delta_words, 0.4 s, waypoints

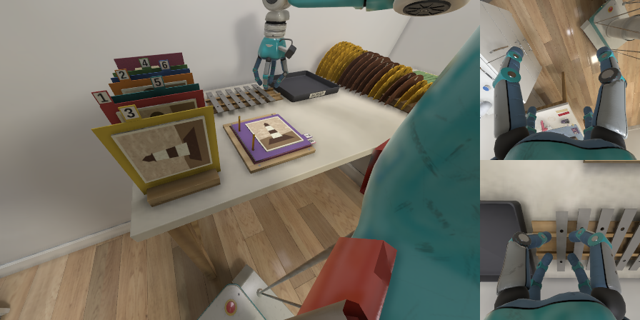R 96 212 568, 0 100 0, -93 0 37, 40, tips 0 -27 123, 27 0 123, 0 27 123, -26 0 123. L -519 -100 -222, 0 100 -1, 71 1 71, 126, tips 0 73 123, 73 0 123, 0 -73 123, -73 0 123. Base. Head -45 46. Camera 247, 0 72 70, 100 0 0

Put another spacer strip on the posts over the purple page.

R left 3 down 35 cw 1t500499500i500500500m500500500r499500500 B500500500 E501500
